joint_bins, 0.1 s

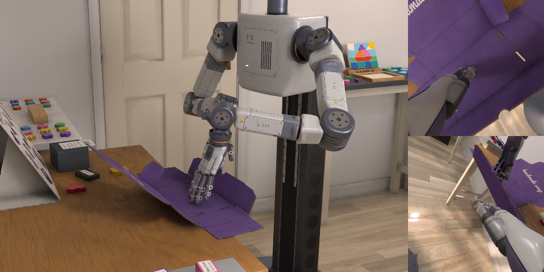R joints 3 32 -63 135 -4 -75 35, 275 -21 825, 0 0 -100, 81 58 1, 29, tips 55 104 75, 26 143 97, 4 153 102, -17 141 102, -40 123 85. L joints 41 40 -50 101 57 -92 32, 471 187 871, -53 5 -84, -82 23 53, 30, tips 55 -104 75, 27 -144 96, 4 -154 101, -18 -145 98, -40 -120 89. Torso joints 746. Base. Camera 1541 1382 1493, -62 -73 -28, -77 64 0

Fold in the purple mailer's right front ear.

136 138 134 128 146 137 120 79 128 128 128 128 128 128 128 128 128 128 128 128 128 128 128 127 129 128 130 128 128 129 41 128 128 128 128 128 128 128 129 128 128 128 128 128 128 128 128 128 128 128
